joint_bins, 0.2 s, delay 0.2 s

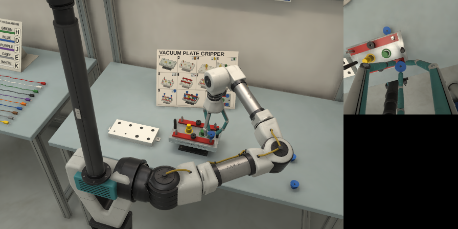R joints 91 58 -73 101 -89 105 -1, 502 -258 155, 0 0 -100, -73 -69 0, 34, tips 0 -23 199, 20 11 199, -21 12 199. Torso joints 315. Base. Camera -538 -441 1246, 69 24 -68, 31 -95 -2

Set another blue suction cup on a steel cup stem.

126 138 129 114 123 127 103 71 128 127 128 129 129 128 127 128 128 128 128 128 128
